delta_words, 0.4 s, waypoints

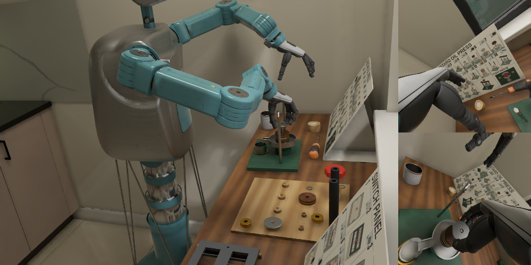R 230 543 1298, 0 100 0, 90 0 43, 43, tips 14 18 124, 24 76 125, 6 76 125. L 315 417 1443, 0 100 0, -100 0 3, 96, tips 15 12 123, 24 -105 124, 6 -106 125. Base. Camera 680, -5 39 92, 99 12 0

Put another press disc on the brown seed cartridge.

R left 1 down 22 tipaway 0 close 14t502512498i499494499m500493498 L up 1 B501500500
